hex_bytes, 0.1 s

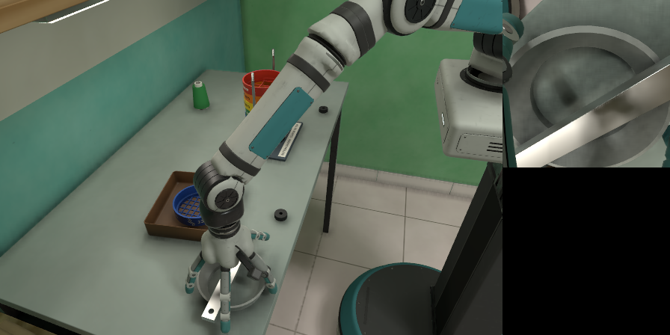R -79 640 455, 0 100 0, -94 0 35, 158, tips 0 -90 146, 113 -36 129, 53 72 147, -53 73 147, -113 -37 129. Camera 671, -4 61 79, 100 6 0

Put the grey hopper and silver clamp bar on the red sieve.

80080080080080080010880082E7FB8008008007E37E18018177DB801800800800
